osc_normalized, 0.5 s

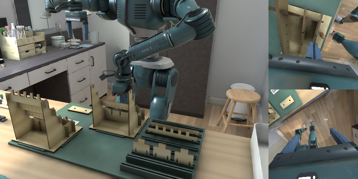R 298 -199 312, 1 0 -100, 0 -100 0, 110. L 395 174 64, 0 -1 -100, -97 -26 0, 3. Base. Camera 1035 727 487, -73 -57 -38, -61 79 -1

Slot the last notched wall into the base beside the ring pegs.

[0.000, 0.000, 0.000, 0.000, 0.000, 0.000, -1.00, -0.002, 0.003, -0.049, 0.000, 0.000, 0.000, 1.00, 0.000, 0.000, 0.000]
